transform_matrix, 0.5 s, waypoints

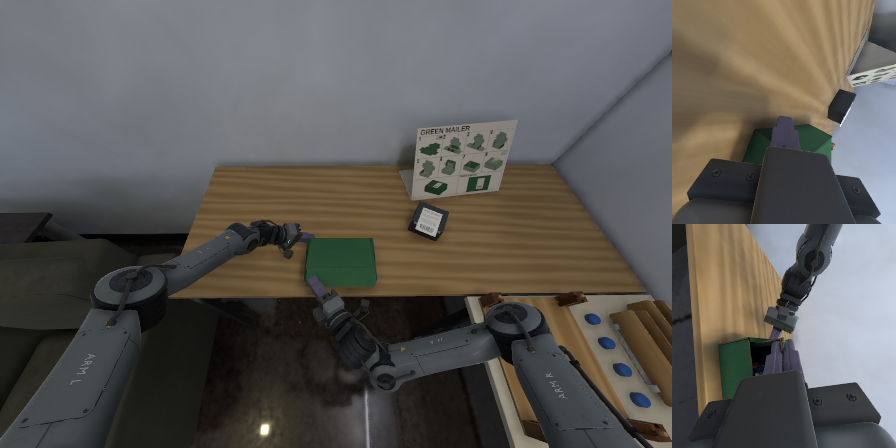R 438 66 158, 80 56 -21, 25 0 97, 6. L 651 96 40, 27 -74 -62, 21 -58 79, 0. Base. Head 0 57. Camera 230 0 798, 54 0 -84, 0 -100 0
right matrix: -0.538 0.251 0.805 0.438 0.832 0.000 0.555 0.066 0.140 0.968 -0.209 0.158; gripper: 0.006
left matrix: 0.942 0.208 0.265 0.651 0.337 -0.581 -0.741 0.096 0.000 0.787 -0.617 0.040; gripper: 0.000
base: 0.000 0.000 0.000
head: 0.001 1.000

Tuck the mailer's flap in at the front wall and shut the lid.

right matrix: -0.546 -0.136 0.826 0.452 0.834 0.001 0.552 0.066 -0.076 0.991 0.113 0.160; gripper: 0.000
left matrix: 0.942 0.208 0.265 0.651 0.336 -0.581 -0.741 0.096 0.000 0.787 -0.617 0.040
head: 0.004 0.999
